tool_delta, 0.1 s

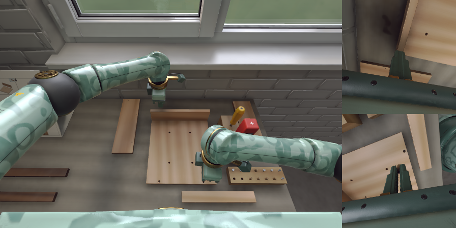R 117 551 154, 0 100 0, -11 0 -99, 6. L -44 533 424, 0 100 1, 0 1 -100, 0. Base. Head 0 55. Camera 663, 0 82 57, 100 0 0

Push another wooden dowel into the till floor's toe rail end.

R436514504500500484494 L500500500 B500500500 E500500
